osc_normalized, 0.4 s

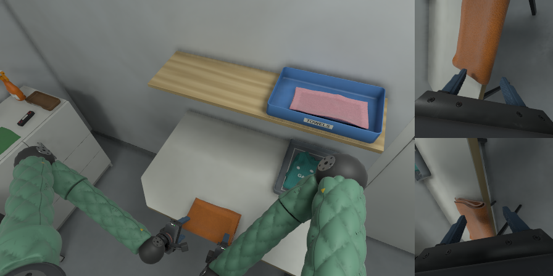R 440 25 27, 69 12 -72, -72 0 -69, 81. L 441 202 28, 69 -12 -72, -72 0 -69, 75. Base. Camera 210 -90 1072, 53 31 -79, 42 -90 -7

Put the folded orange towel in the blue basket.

[0.177, -0.001, -0.056, 0.000, 0.000, 0.000, -0.48, 0.172, -0.003, -0.054, 0.000, 0.000, 0.000, -0.48, 0.000, 0.000, 0.000]
